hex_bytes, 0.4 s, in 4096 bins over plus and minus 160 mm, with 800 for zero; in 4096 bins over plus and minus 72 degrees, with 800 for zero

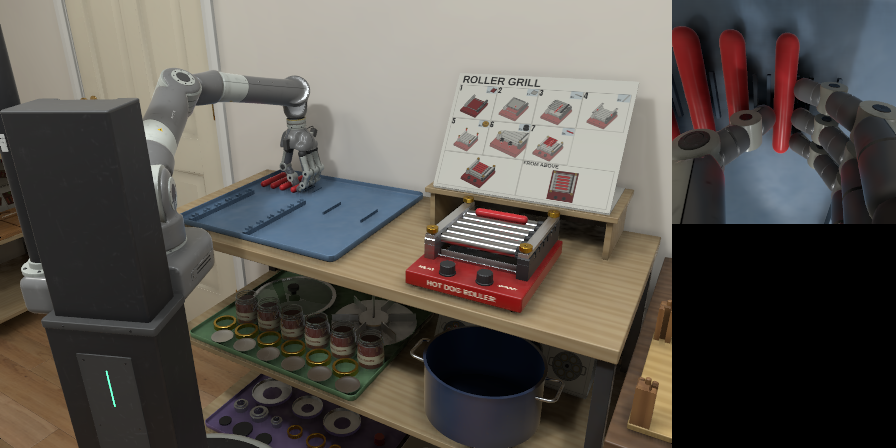R -138 590 1748, 0 100 0, 83 0 -55, 14, tips 0 -20 176, 30 17 178, 0 17 178, -30 17 178. Base. Camera 620, -2 39 92, 100 5 0

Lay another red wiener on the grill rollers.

7DA8AA6EE7F98047CFFFF800800800800800800800800800800800800800800800
